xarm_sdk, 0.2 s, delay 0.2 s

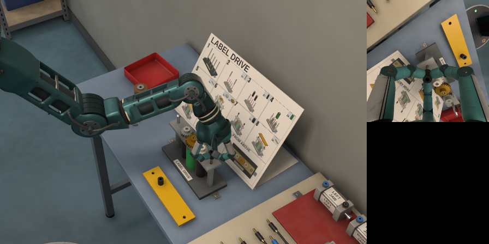R 536 -239 156, 0 0 -100, -45 90 0, 12, tips 0 -15 136, 12 7 136, -13 7 136. Base. Camera -37 -922 1263, 39 56 -74, 82 -57 1
arm.set_servo_cartesian([535.7, -238.7, 156.3, 180.0, 0.2, -153.6])
arm.set_gripper_position(72)
arm.move_thumb(0.0, -14.8, 135.6)
arm.move_index(12.0, 7.0, 135.9)
arm.move_middle(-12.9, 7.5, 135.9)
base.move(0.0, 0.0, 0.0)

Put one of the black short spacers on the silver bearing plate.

arm.set_servo_cartesian([534.8, -238.2, 154.9, 180.0, 0.2, -153.6])
arm.set_gripper_position(0)
arm.move_thumb(0.0, -10.2, 132.5)
arm.move_index(4.0, 2.5, 130.5)
arm.move_middle(-4.4, 2.8, 130.5)
base.move(0.1, 0.0, 0.0)
